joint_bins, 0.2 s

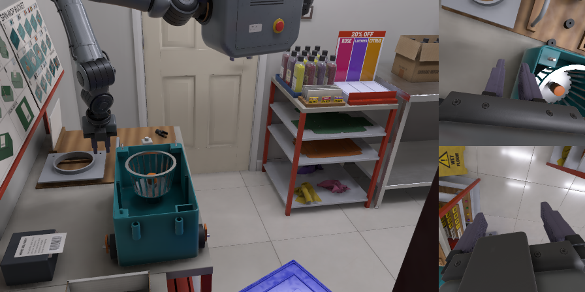R joints 101 49 -118 95 -70 5 135, 502 -329 260, 0 0 -100, 0 -100 0, 94. L joints -36 109 -98 118 63 1 -113, -16 551 201, 34 -5 -94, -24 -97 -3, 26. Torso joints 626. Base. Camera -1096 803 795, 74 -47 -48, -52 -85 4

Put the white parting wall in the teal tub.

128 128 128 128 128 128 128 255 138 124 138 119 132 134 132 70 128 128 128 128
